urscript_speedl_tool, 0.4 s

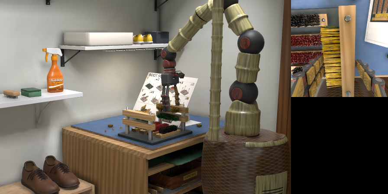R 141 395 2028, 7 99 -8, 69 1 72, 73. Base. Camera 541, 0 17 99, 100 -1 0

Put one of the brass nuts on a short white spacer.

speedl(in_tool([0.069, -0.057, -0.116, -0.10, 0.06, -0.31]), a=5)
rq_move(163)
set_base([0.000, 0.000, 0.000])
